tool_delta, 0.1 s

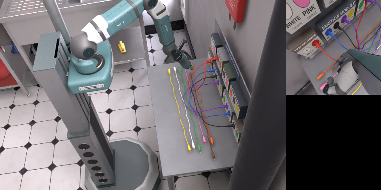R 113 1225 1266, 17 60 78, 46 65 -61, 20, tips 17 23 107, 17 71 108, 6 44 74. Camera 1359, -10 76 64, 99 13 0

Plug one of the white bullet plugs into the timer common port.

R480488507502484477499t500500500i500500500m500500500
